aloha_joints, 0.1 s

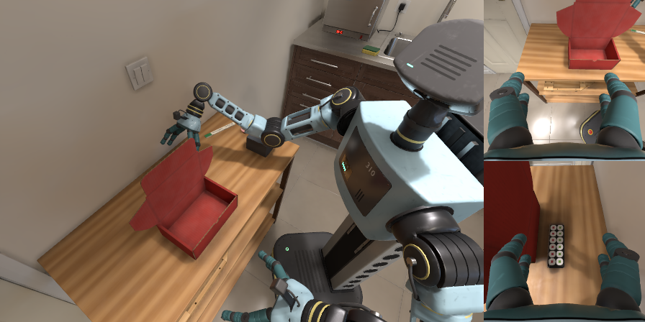R joints 45 13 10 76 45 -98 38, 639 -249 176, 44 57 -70, 79 -61 0, 110, tips 19 -63 132, 19 64 131, -19 64 131, -19 -63 132. L joints -2 44 29 143 -103 87 -93, 418 245 266, 64 -48 -60, -60 -80 0, 112, tips 19 66 131, 19 -66 131, -19 -66 131, -19 66 131. Torso joints 672. Base. Camera 453 355 789, -5 -66 -75, -100 6 2
[-0.033, 0.766, 0.513, 2.504, -1.790, 1.513, -1.616, 1.00, 0.019, 0.066, 0.131, 0.019, -0.066, 0.131, -0.019, -0.066, 0.131, -0.019, 0.066, 0.131, 0.787, 0.235, 0.166, 1.321, 0.784, -1.704, 0.667, 0.99, 0.019, -0.063, 0.132, 0.019, 0.064, 0.131, -0.019, 0.064, 0.131, -0.019, -0.063, 0.132, 0.672, 0.000, 0.000, 0.000]

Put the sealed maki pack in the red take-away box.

[-0.032, 0.766, 0.512, 2.503, -1.790, 1.513, -1.616, 1.00, 0.019, 0.066, 0.131, 0.019, -0.066, 0.131, -0.019, -0.066, 0.131, -0.019, 0.066, 0.131, 0.701, 0.188, 0.144, 1.326, 0.759, -1.611, 0.641, 0.80, 0.019, -0.052, 0.132, 0.019, 0.053, 0.131, -0.019, 0.053, 0.131, -0.019, -0.052, 0.132, 0.672, 0.000, 0.000, 0.000]
